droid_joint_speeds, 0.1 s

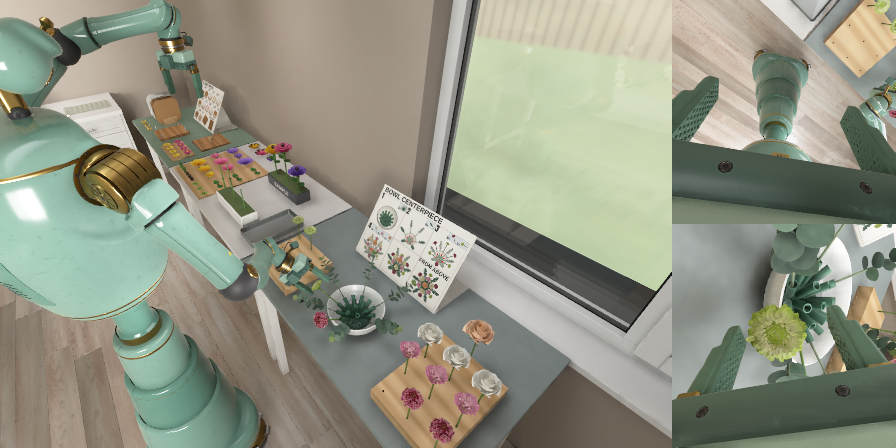R joints 8 34 -40 81 16 -97 48, 363 -438 947, 24 -69 -68, 29 -61 73, 74. L joints 122 11 -104 64 163 -121 93, 486 68 1493, 0 0 -100, 0 -100 0, 110. Torso joints 605. Base. Camera -317 -873 1816, 70 37 -61, 44 -90 -3

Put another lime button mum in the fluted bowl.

[-0.06, -0.04, 0.11, 0.26, 0.12, -0.24, -0.02, 0.33, 0.00, 0.00, 0.00, 0.00, 0.00, 0.00, 0.00, 0.00, 0.000, 0.000, 0.000, 0.00]
